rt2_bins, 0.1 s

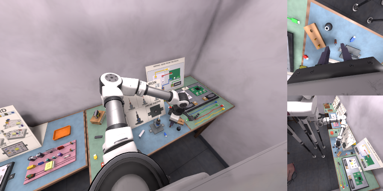R 508 -317 81, 0 0 -100, -70 72 0, 36. Base. Camera 247 -24 682, 67 -21 -71, -30 -95 0

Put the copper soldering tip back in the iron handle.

0 128 129 124 128 128 128 200 128 128 128
